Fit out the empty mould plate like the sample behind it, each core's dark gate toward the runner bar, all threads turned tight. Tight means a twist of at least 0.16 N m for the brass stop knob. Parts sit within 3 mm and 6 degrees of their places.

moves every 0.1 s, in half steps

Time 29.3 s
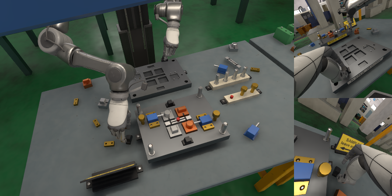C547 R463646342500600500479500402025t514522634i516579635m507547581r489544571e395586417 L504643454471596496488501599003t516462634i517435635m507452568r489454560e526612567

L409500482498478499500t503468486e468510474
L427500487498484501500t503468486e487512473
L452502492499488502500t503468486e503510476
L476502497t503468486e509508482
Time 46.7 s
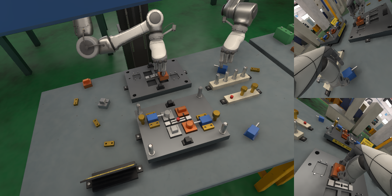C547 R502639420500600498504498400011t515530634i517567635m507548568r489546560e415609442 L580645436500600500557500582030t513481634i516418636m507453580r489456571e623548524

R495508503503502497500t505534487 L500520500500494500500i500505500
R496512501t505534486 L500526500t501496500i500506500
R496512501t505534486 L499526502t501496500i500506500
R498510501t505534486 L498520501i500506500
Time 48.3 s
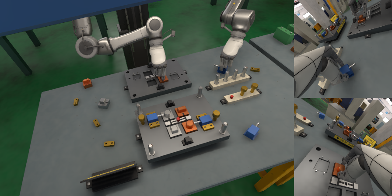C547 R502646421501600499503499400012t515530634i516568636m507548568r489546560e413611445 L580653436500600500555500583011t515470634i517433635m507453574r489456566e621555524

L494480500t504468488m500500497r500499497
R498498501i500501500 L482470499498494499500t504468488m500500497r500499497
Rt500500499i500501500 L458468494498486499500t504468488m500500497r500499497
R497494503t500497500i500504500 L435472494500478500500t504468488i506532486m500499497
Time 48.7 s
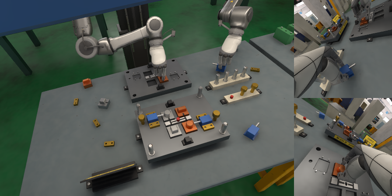C547 R502646421501600499503499400015t515528634i516570636m507548568r489546560e413611445 L576648435500600500550500586011t515470634i517433635m507453570r489455562e620557527

R498482501t499494499i500509499m500500502r500498504e505494491 L416474488500470500500t504468488r500499498
R494470500t499491500i500511499m500499508r500499506e504492487 L403478484498464499500t504468487
R488460497t499495500i500507500m500498508r500499506e501494488 L398482485498460499500t504468488
R475460493500502500500m500499508r500499506e491494489 L396484484498460499500t504468487
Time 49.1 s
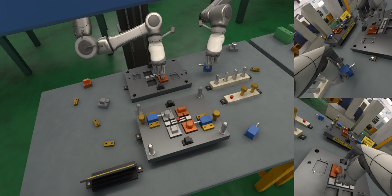C547 R501640420501600499503499400027t514521634i516580635m507547574r489545565e413610443 L557644432500600500526500596012t515470634i516433635m507452568r489454560e608580531

R454476485500504500500m499500505r500499505e469494491 L396482484498462499500t504468487
R433492474500506500500r500499504e445494495 L394482484498462499500t504468487
R414502467500508500500m500500502e425490499 L394482484498462499500t503468488
R402506463499510502500r500500501e414484502 L396486484500462500500t503468488
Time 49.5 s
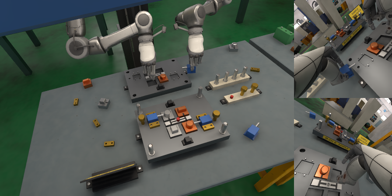C547 R488638415501600500499500400027t514521634i517580636m507547579r489543571e401608442 L535641428500600498497502600012t515470634i516432635m507452568r489454560e587603525

R400508463499510502500e411480505 L404492487501466498500t503468488
R402508465500510500500e410476507 L420498489501472498500t503468487
R402508463500510500500e410472509 L443500494500482500500t503468487
R402508463499510502500e413468512 L466500496500490500500t503468488
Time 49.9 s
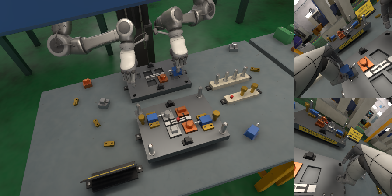C547 R466640406501600500492500400027t514521634i517580636m507547580r489544571e381603444 L519641425500600499476501597012t515470634i516432635m507452568r489454560e566614517

R404508464499510502500e417466513 L485498500t503468488
R402506463499508502500e419462514 Lt503468488
R402506463499508502500e422458517 Lt503468487
R406506464500510500500e430456517 Lt503468487
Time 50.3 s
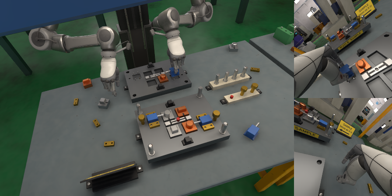C547 R445642398500600500485500401027t514521634i517580636m507547580r489544571e363594447 L517641425500600499474501597012t515470634i516432635m507452568r489454560e564615516

R416506467500510500500e440458514 L499498502t503468488
R432504476e455466512 Lt503468488
R454502485498504501500e471476508 Lt503468488
R475500493e486488504 Lt503468487
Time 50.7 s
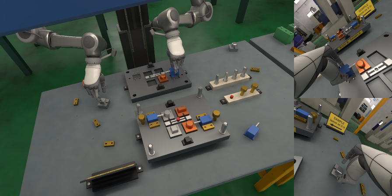C547 R429643392500600500480500402027t514521634i517580636m507547580r489544571e352587450 L517641425500600499474501597012t515470634i516432635m507452568r489454560e564615516

R490498497 Lt503468487
Lt503468488
Lt503468488
Lt503468488
Lt503468487
Lt503468487
R503498503 L503496503t503468487
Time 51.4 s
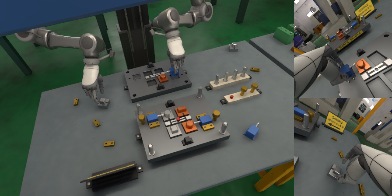C547 R428643391500600500480500402027t514521634i517580636m507547580r489544571e351586450 L517641425500600499474501597012t515470634i516432635m507452568r489454560e564615516

R505498504 L505498504t503468488
Lt503468488
Lt503468488
Lt503468487
Ri500499499 Lt503468487
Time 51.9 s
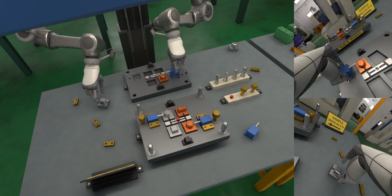C547 R429643391500600500480500402027t514521634i517580636m507547580r489544571e352587450 L517641425500600499474501597012t515470634i516432635m507452568r489454560e564615516

R502502501t501503500i500495499 L501500502498498501500t503468487
R502512499502502501500t501504500i500495500 L501506502497498503500t503468488
R502520501t501504500 L501510502t503468488
R502526501t501504500i500497500 L501514502t503468487
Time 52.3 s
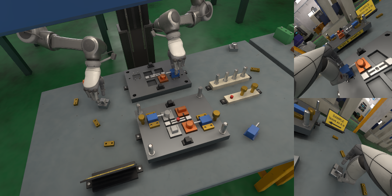C547 R429647391500600501479501402021t514525634i517575636m507547580r489544571e353588450 L517643425499600498473502596012t515470634i516432635m507452568r489454560e564615518

R499524502i500495500 L501512502498500501500t503468487
R499516502t501503500 L501510502t503468487
R501508502t501503500i500496500 L501508502t503468488
Rt501503500i500495500 L501508502t503468488
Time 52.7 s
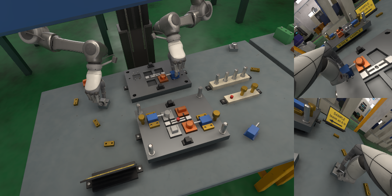C547 R429650391500600501479500402015t515528634i517571635m507547580r489544571e354589451 L517646425499600497473503596012t515470634i516432635m507452568r489454560e564615519

Rt501503500i500495500 L499504502t503468487
Rt501503500i500495500 L499500502t503468487
R499498504t501503501i500500499 Lt503468487
Rt501503501 Lt503468488
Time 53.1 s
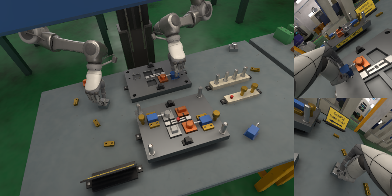C547 R429650391500600500479500402011t515531634i517569635m507547580r489544571e354589452 L517647425499600497473503596011t515470634i516432635m507452568r489454560e564615520

Rt500506499i501491498 Lt502468488
Rt501517494i503477493m500500497r500500497 Lt502469488
Rt503529488i506467486 Lt502470489i506531486
Rt503531487i506467485m500500496r500500497 L501500502t501485496i503516495
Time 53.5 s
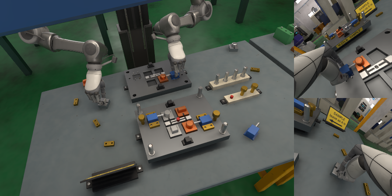C547 R429650391500600500479500402008t515532634i517565635m507547577r489544568e354589452 L517647425499600497473503596011t515470634i516432635m507452568r489454560e564615520

Rt503533486i506468485m500500497r500500497 Lt500499500i500500501
R503490503500498500500t504533486m500500497r500500497 L501498502t500501500i500499500
R506480502500496500500t503533486m500500497r500500497
R515470506500488500500t503533487m500500497r500501497 L501498502t500501500i500500499
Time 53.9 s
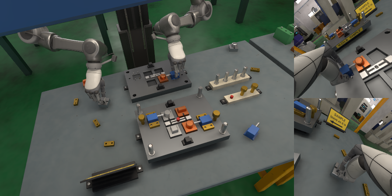C547 R429648391500600501481500402008t516533634i518565635m507547574r489544565e353589451 L517647425499600497473503596015t515472634i516430636m507452568r489454560e564615520

R525466514500476500500t503532487m500500497r500501497e489476480 L501496502i500499500
R540466520500460500500t504532487m500500497r500501497 L501488504t499504500i499495500m500500501r500501501e505498491
R555472524499448498500t504532487m500500497 L501478504t499508500i500490500m500500504r500502505e506498487
R561478528499440498500t504532487m500501497r500501498 L508468502500498500500t499509500i500489499m500502508r500501507e504498487
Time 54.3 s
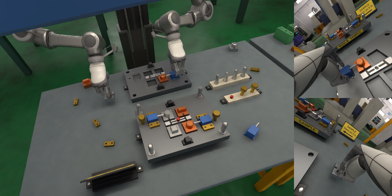C547 R437643394500600500508500400008t516532634i518565635m507547570r489545562e351584447 L517644425499600497473503596021t514475634i516425636m507452569r489455561e565615519

R563478529500438500500t504532487 L516458503500496500500t498510500i500489500m499502508r500500507e504496487
R563478529500438500500t504532487r500501499 L538462505500490500500t498510500i500490500m499500507r500501506
R564480529501438498500t504532487m500501499 L564476508500484500500t499506500m499499504r500501504
R564484531501438498500t504532487 L586488511500478500500m500499503r500501503
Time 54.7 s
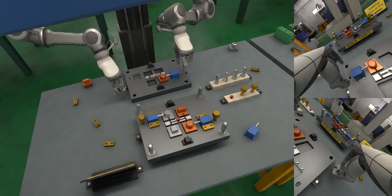C547 R452639401499600499557500418009t516532634i518565635m507548568r489546560e351578440 L528637426499600497464503593039t512487634i516411636m506453579r489456570e567614519

R564488531501436498500t504533487 L599494510501474498500e533486528
R564492529501436496500t504533487 L607496510501472498500e536482527
R565494527501438496500t504533487 L610496509499472498500e533482528
R564494529501438498500t504533487 L607496510499470498500e530484527
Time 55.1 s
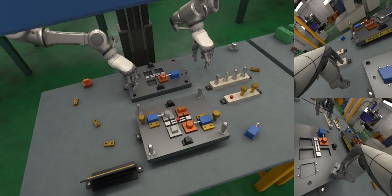C547 R466639407501600499588499453009t516532634i518565635m507549568r489546560e356572429 L551636428500600496446503584039t512487634i516411636m507453580r489456571e575610526

R564494529501436498500t504533487 L605496510501470498500e527484522
R563494529501436498500t504533487 L607496510501472498500e525484520
R563494529502438499500t504533486 L607498510499472498500e524484517
R561494528502442499500t504533486 L607496510499472498500e523484513
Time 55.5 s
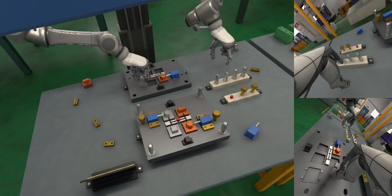C547 R480639413501600500600499498009t516532634i518565635m507549568r489546560e368563413 L574636429501600496429503570039t512487634i516411636m507453580r489456571e580607532

R555494524501446498500t504533487 L607496510501470498500e521486508
R542494519501458498500t504533487 L605506512501470498500e517488505
R528494512502472499500t504533486 L601520511499472498500e513490504
R514494508502486501500t504533486 L597532510499474498500e510494501
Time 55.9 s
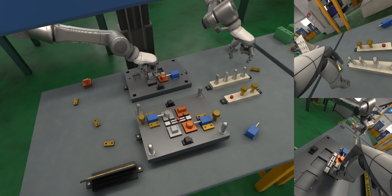C547 R487639417502600501597498524009t516532634i518565635m507549568r489546560e383553402 L595638431502600497417503555039t512487634i516411636m507453580r489456571e584604534

Rt504533486e518482487 L595540509501474498500e506496495
Rt504533486 L588542507501476498500e503498490
Rt504533486 L577540506499478498500e502500486
Rt504533486 L559532505499484498500
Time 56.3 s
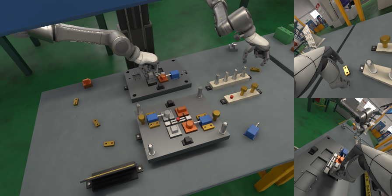C547 R488639417501600501597498525009t516532634i518565635m507549568r489546560e385551400 L617648433502600498407503538039t512487634i516411636m507453580r489456571e586603533

Rt504533486 L536520504501490498500
Rt504533486 L518508503501494498500
Rt504533486
Rt505533486
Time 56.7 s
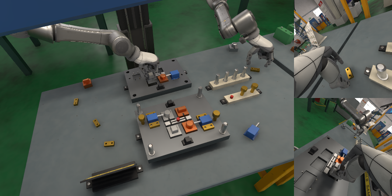C547 R488639417501600501597498525009t516532634i518565635m507549568r489546560e385551400 L620650433503600498406504534039t512487634i516411636m507453580r489456571e586603532

Rt505533486
Rt505533486
Rt505533486
Rt505533486
R496496501t505533486 L496498501
Rt505533486
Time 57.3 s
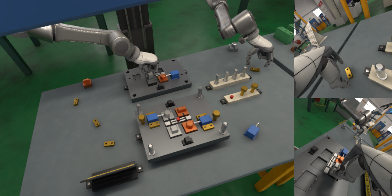C547 R488639417501600501597498525009t516532634i518565635m507549568r489546560e384551400 L620650433503600498406504535039t512487634i516411636m507453580r489456571e586603532

Rt505533486
Rt505533486
Rt505533486
Rt505533486 L498500499t500498500i500502500
R499502504501502498500t505533486 L499506498t501495500i500505500
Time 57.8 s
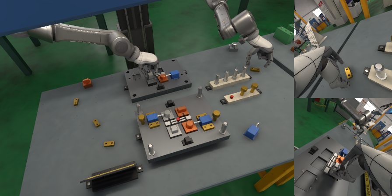C547 R488639417501600501597498525009t516532634i518565635m507549568r489546560e384551400 L620650433503600498406504535038t513486634i516412636m507453580r489456571e586603532

R499508502501506498500t505533486 L499514498500502500500
R499512502t505533486 L498522499t500497500i500505500
R499514502t505533486 L498524499i500505500
R499512504t505533486i505468485 L498518501t500499500i500506500
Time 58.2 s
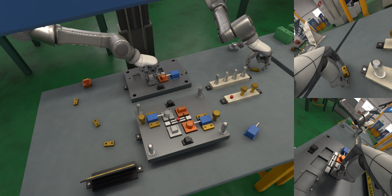C547 R488642417502600502597498523009t516532634i518565635m507549568r489546560e384555402 L620655432503600498407504535031t513483634i516418636m507453580r489456571e584604531

R499508502t505533486 L498510501t500498500i500506500
R499508502t505533486 L498504501t501497500i500506500
R499512504t505533486 Lt501496500i500506500
R499512502t505533486i505468485 Li500506500
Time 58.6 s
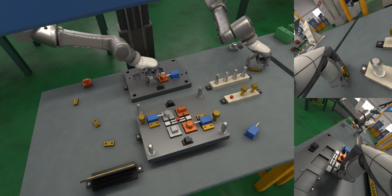C547 R488645417502600501597498523009t516533634i518565636m507549568r489546560e384557403 L620656432503600498407503535027t513482634i516424636m507453580r489456571e584604531

R499508502 L499502502501500498500t501495500i500506499
R499504502 Li500507499
L499502502t500498500i500503499
R499500502500502500500 Lt501484497i502515496m500500498r500500498
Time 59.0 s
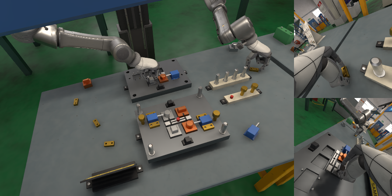C547 R488646417502600501597497523009t516533634i517565636m507549568r489546560e385558403 L620656432503600499407504535024t513481634i516428635m507453580r489456571e584604530

Lt502472493i504526491m500500496r500500497
Lt503464489i505532487r500500497
R499504502t504524492i504477491 L499498502t503465490m500500497r500500497
R499502502t501507498i501493498 L498488501500502500500t503464489i504532486m500500497r500500497
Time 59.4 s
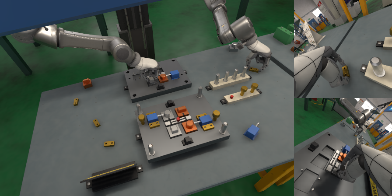C547 R488646417502600501597497522009t516532634i519565636m507549568r489546560e384559403 L620656432503600499407503536021t514479634i522430636m507453576r489456567e584604531

Rt500499500i499500500 L489474501500508500500t503465490i501532486m500500497r500500497
R499500502i499501500 L473464500500518500500t504465490m500500497r500500497
Ri499501500 L451460503500532500500t504465490m500500497r500499497e522480525
R498498501t500500499i500501500 L432462503500546500500t504465489m500500497r500499497e527472535
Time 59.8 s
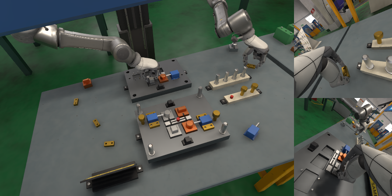C547 R488646417502600502598497522012t515530634i517567636m507549568r489546560e384559403 L612649432503600498415504552022t514479634i518430635m507453572r489456563e587602534

R497494503t500498500i499503500 L418466501500556500500t504465489m500500497r500499497e529470537
R498486501t499495499i499508499m500500502r500499504 L412470502500560500500t504465489m500500497r500499498e530468532
R496474499t499492500i499511499m500498508r500498506 L410472501499562502500t504465489m500499498e535464525
R491462495500502500500t498491500i499512500m500499505r500497507 L410480501499562502500t505465489m500499498r500498499e535464516
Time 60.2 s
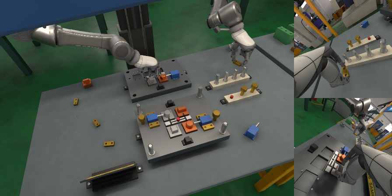C547 R488642417502600501598497522022t514524633i516576635m507547572r489544565e384557403 L594643432503600497446504584022t514479634i518430635m507452568r489454561e593595542

R482460489500508500500t499490500i500511500m499500507r500499506 L408486500499562502500t505465489e535464508
R465478475500516500500t498490500i500510500m499500506r500500505 L408490502499562502500t505465489e536462498
R449496462500524500500i500508500r500500503 L408492502499564502500t505465489
R435508452501532498500r500500502 L406492500501564502500t505465489
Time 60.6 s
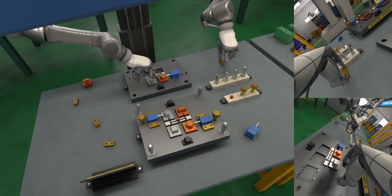C547 R481638411502600501599498511038t513514634i516587635m506547579r489544570e375554405 L576642432502600496484504599022t514479634i518430635m507452567r489453560e600587542

R428512446499536498500i500502500m500500501 L406492500501564502500t505465489
R425516443498538499500 L408492500499564502500t505465489
R426516441498538499500m500500501 L410492501499564502500t505465489
R426516441498536499500 L410492501501562502500t505465489
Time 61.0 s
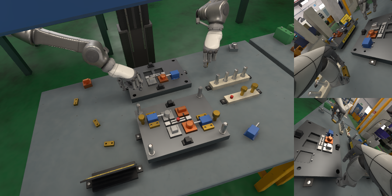C547 R464642397504600500598496479040t512512634i516589635m506547580r489544571e360557416 L554640432500600496537503593022t514479634i518430635m507452567r489453560e608581533

R426516441498538499500 L408492500501562502500t505465489
R427516443500538500500 L411492499501564502500t505465489
R425514443500538500500 L409492498501564502500t505465489
R427514443498538499500 L408492500501564502500t505465489
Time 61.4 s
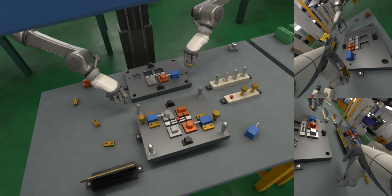C547 R447645383504600500588497452040t512512634i516589635m506547580r489544571e351559426 L534639431499600498575503566022t514479634i518430635m507452567r489453560e612575515

R427516443498536501500 L410494501501562502500t505465489
R427516443498536501500 L419500499501556502500t505465489
R429514442498536499500e486514525 L430504498501548502500t505465489
R436512448498534499500e492514521 L452504501500536500500
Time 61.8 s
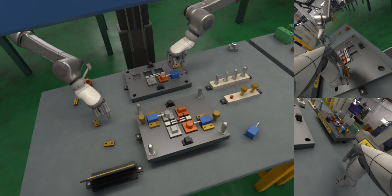C547 R432649370504600498572496431040t512512634i516589635m506547580r489544571e346562433 L518640431497600499594503533022t514479634i518430635m507452567r489453560e610572494

R446508457498530501500e495514517 L470502502500522500500
R462506472498520501500
R479502486498512501500
R491500495 L501498502
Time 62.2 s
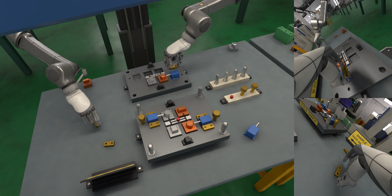C547 R424651365503600497562496421040t512512634i516589635m506547580r489544571e345564436 L515640431497600499596503526022t514479634i518430635m507452567r489453560e608571489

hold
R502498501
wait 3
R503498503 L503500503
R505498504
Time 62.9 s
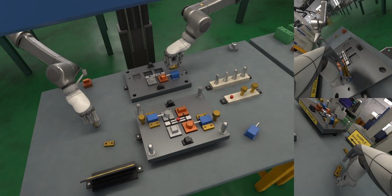C547 R424651364503600497562496421040t512512634i516589635m506547580r489544571e345565436 L515640431497600499596503526022t514479634i518430635m507452567r489453560e608571489

hold
hold
R499498502t500499500i500499500
R499504502500504500500t500503500i500496500 L498504501503496503500
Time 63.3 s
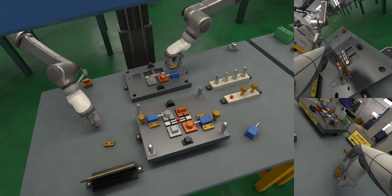C547 R424651364503600497562496421040t512512634i516589635m506547580r489544571e345565436 L515640431497600499596503527022t514479634i518430635m507452567r489453560e608571489

R498512499502506501500t501504500i500495500 L496512501505492504500
R498520499i500495500 L496516501
R499524502499502502500i500495500 L498518499502498501500
R501520502t500502500i500495500 L499516502
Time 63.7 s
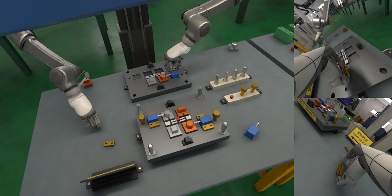C547 R424655364502600498559497420034t513516634i516583635m506547580r489544571e346568437 L515644431495600502595504530022t514479634i518430635m507452567r489453560e607574489

R499510502i500495500 L499512502
R499502502t500502500i500495500 L499510502
Rt501503500i500495500 L501510502
Rt501504500i500495500 L501514502
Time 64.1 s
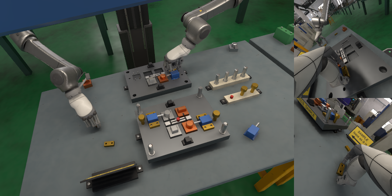C547 R424656364502600498559497419029t513517634i516577635m506547580r489544571e347569437 L515647431495600502595504530022t514479634i518429635m507452567r489453560e606575489

Ri500495500 L499514502
Rt501505501i500495500 L501510502
Ri500495500 L501502502
Rt501505500i500495500
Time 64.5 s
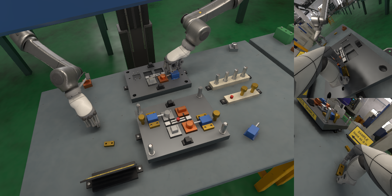C547 R424656364502600498559497419026t513518635i517573636m506547580r489544571e347569437 L515649431495600502595504530022t514478634i517429635m507452567r489453560e606576490

Rt501507500i499499500
R501500502t501510499i501492498m500500499 Lt505473493i503525491
R503492503t502523495i503480493m500500497r500500497 Lt502491499i501509498
R508480507499498498500t503534490i505468487m500500496 L501500502t500501500i501500500
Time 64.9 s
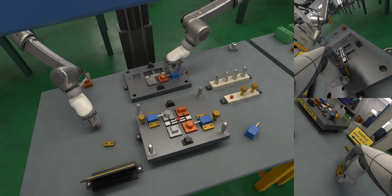C547 R425655364502600498559497420023t514521634i517571635m507547578r489544570e347569437 L515649431496600502595503530023t514479634i517428636m507452567r489453560e606576490

R523470515499492498500t503535489i505467486r500500497 L501498502i501500500
R541466524500486500500t503535489i503466485m500500497r500500497 Lt500501500i500500499
R562470537500478500500t503534490i500466485m500500497r500500497 L501498502t500501500i500500499
R580476548500470500500t504534490m500500497r500500497 L501496502t500502500i500498500
